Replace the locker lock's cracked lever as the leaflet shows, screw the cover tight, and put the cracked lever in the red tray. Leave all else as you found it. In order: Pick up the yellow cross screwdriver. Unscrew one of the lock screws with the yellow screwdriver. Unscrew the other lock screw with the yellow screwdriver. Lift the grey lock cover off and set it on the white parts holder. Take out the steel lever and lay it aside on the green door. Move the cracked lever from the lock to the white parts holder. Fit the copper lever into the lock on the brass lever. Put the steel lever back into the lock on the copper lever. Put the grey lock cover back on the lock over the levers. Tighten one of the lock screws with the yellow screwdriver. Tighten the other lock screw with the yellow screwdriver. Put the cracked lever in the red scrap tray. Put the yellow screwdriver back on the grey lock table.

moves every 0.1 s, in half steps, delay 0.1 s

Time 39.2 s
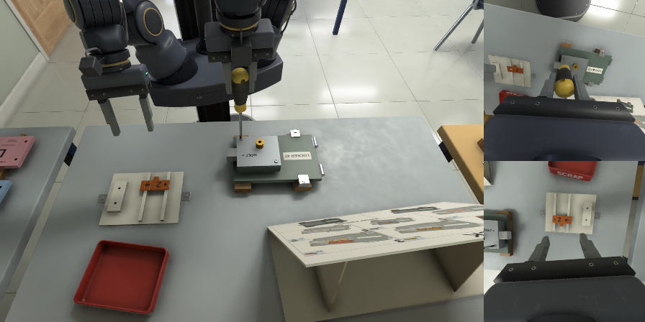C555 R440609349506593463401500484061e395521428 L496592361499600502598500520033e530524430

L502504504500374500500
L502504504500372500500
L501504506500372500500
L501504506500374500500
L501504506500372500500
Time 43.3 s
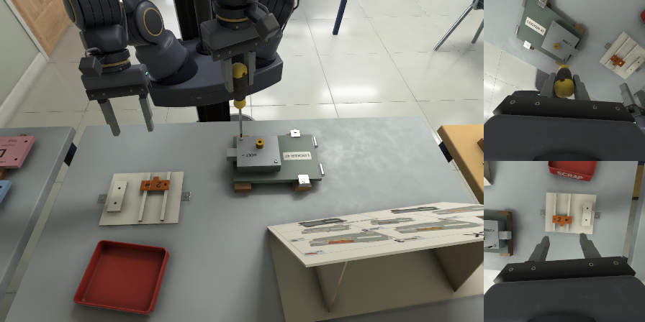C555 R439609349506593463401500484061e395521428 L496590362502600498411501455033e543530425

L500512503500454500500
L500504503500410500500
L500504500500384500500
L500504500500380500500e480496500
L500504500501378498500
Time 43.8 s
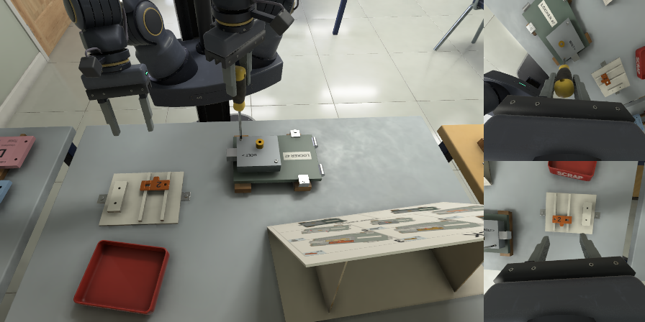C555 R439609349506593463401500484061e395521428 L496592362502600498445500416033e540528426

L500504500501378498500
L502504501500380500500
L502504501500380500500
L503504500500378500500
L503504500502376501500
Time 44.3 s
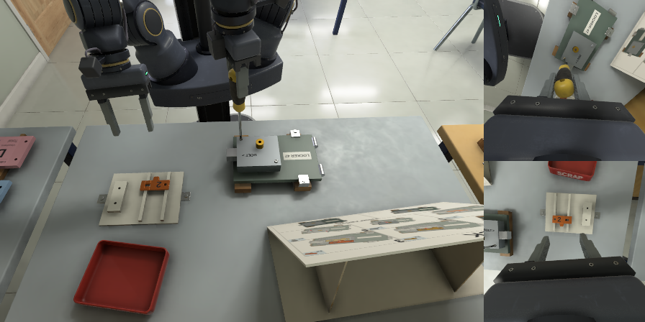C555 R439609349506593463401500484061e395521428 L496592361502600501547500412033e535527427

L503504502500378500500
L503504502500378500500
L503504502500380500500
L503504502503380500500
L502504504501378498500
